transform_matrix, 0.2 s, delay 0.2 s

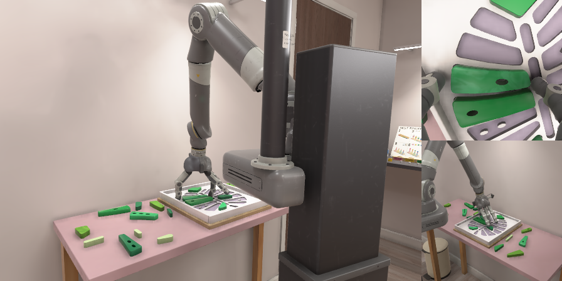R 505 111 901, 17 -2 -99, -10 -99 0, 116, tips 0 -75 176, 30 126 155, 0 64 178, -30 126 155. Base. Camera -535 515 1259, 91 -41 -12, -41 -91 1
matrix: 0.980 -0.102 0.171 0.505 -0.100 -0.995 -0.019 0.111 0.172 0.002 -0.985 0.901; gripper: 0.116; thumb: 0.000 -0.075 0.176; index: 0.030 0.126 0.155; middle: 0.000 0.064 0.178; ring: -0.030 0.126 0.155
base: 0.000 0.000 0.000

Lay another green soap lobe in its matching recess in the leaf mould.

matrix: 0.980 -0.101 0.171 0.505 -0.100 -0.995 -0.019 0.112 0.172 0.002 -0.985 0.920; gripper: 0.091; thumb: 0.000 -0.059 0.176; index: 0.030 0.124 0.157; middle: 0.000 0.051 0.178; ring: -0.030 0.124 0.156
